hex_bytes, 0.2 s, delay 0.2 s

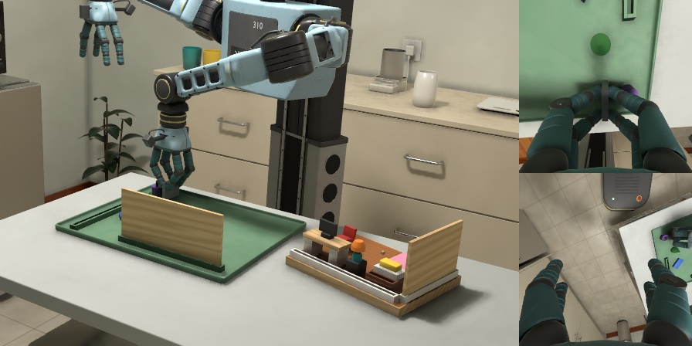R -375 283 1751, 0 100 0, 63 0 -78, 112, tips 19 -66 131, 19 66 131, -19 66 131, -19 -66 131. L -172 530 1548, -1 100 0, -82 -1 57, 3, tips 19 9 131, 19 -10 131, -19 -10 131, -19 9 131. Base. Camera 577, 2 31 95, 100 -6 0

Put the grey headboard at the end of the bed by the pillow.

80080080080080080000080080080080080080080080080080080080082F6FF66580280176DFFF800800800800800800800800800800800800800800800
